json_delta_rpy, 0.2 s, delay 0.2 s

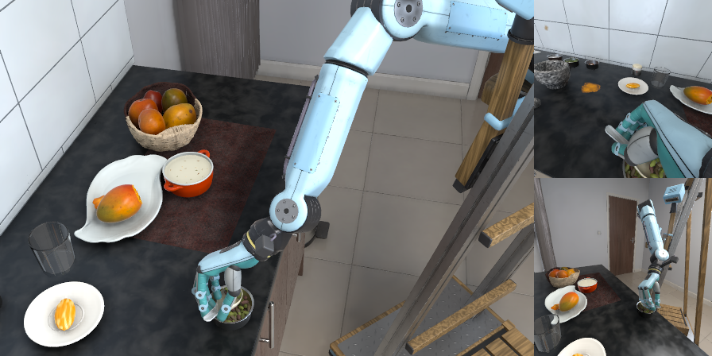R 166 758 89, -33 40 -86, 72 69 4, 9, tips 15 31 125, 21 56 126, 5 55 126, -12 55 122, -28 51 109. Camera -405 992 953, 63 -39 -67, -53 -85 -1

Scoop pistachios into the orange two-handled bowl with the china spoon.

{"arm": {"position": {"x": -0.4, "y": -0.2, "z": -0.2}, "rotation": {"roll": -0.2, "pitch": -0.1, "yaw": 0.1}, "grip": 0.00}}
